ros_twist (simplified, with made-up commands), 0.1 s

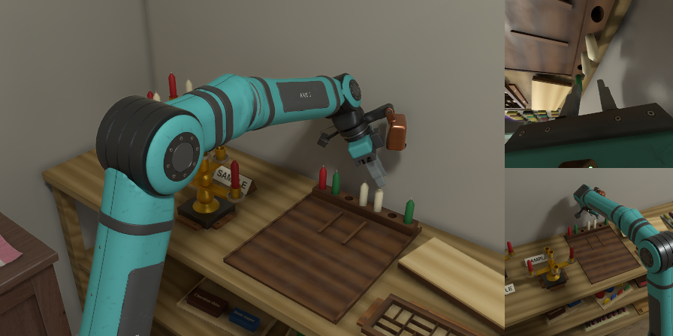R 870 21 124, 28 -41 -87, 83 56 0, 31. Camera -79 -537 782, 60 62 -51, 71 -70 -2

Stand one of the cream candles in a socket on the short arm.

twist: {linear: {x: 0.006, y: -0.007, z: -0.081}, angular: {x: 0.00, y: 0.00, z: 0.00}}
gripper: {position: 0.031}
